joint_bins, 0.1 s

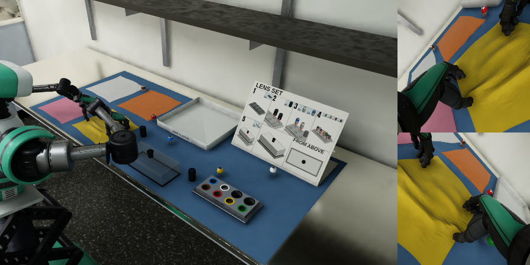R joints 98 41 -89 119 -126 75 -110, 496 -38 16, 1 1 -100, 98 21 1, 71, tips 15 6 125, 21 93 125, 4 91 126, -12 91 122, -27 91 109. L joints 77 60 -66 123 54 -75 50, 507 159 15, 1 1 -100, -98 20 -1, 57, tips 15 -14 125, 21 -84 126, 4 -88 125, -12 -88 122, -27 -90 109. Torso joints 208. Base. Camera -248 -1226 906, 62 55 -55, 66 -75 0

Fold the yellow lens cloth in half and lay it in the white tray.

128 128 128 128 128 128 128 186 128 130 128 128 129 128 128 129 128 128 126 128 128 127 128 128 128 128 128 128 128 128 190 128 129 128 128 128 128 128 128 128 128 128 128 128 127 128 128 128 128 128
